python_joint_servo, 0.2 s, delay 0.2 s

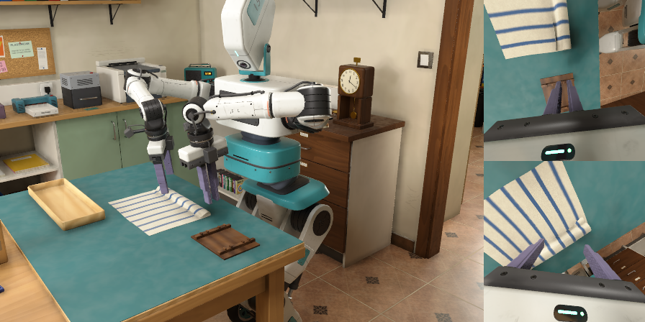R joints 105 20 -103 95 -67 92 -65, 391 -81 862, -21 -12 -97, -65 -73 23, 102. L joints 116 42 -111 102 115 -89 -39, 420 204 898, -15 1 -99, -99 6 15, 14. Torso joints 256. Base. Camera 1140 1180 1414, -62 -72 -32, -76 65 -1
right.servo_j([1.831, 0.347, -1.792, 1.665, -1.169, 1.602, -1.142])
right.gripper.move(0.102)
left.servo_j([2.022, 0.739, -1.931, 1.774, 2.003, -1.556, -0.676])
left.gripper.move(0.014)
torso.move(0.256)
base.move(0.000, 0.000, 0.000)

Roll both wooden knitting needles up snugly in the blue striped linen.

right.servo_j([1.821, 0.330, -1.739, 1.931, -1.400, 1.452, -1.386])
right.gripper.move(0.128)
left.servo_j([2.112, 0.948, -1.926, 1.958, 1.890, -1.549, -0.676])
base.move(0.000, 0.000, -0.001)
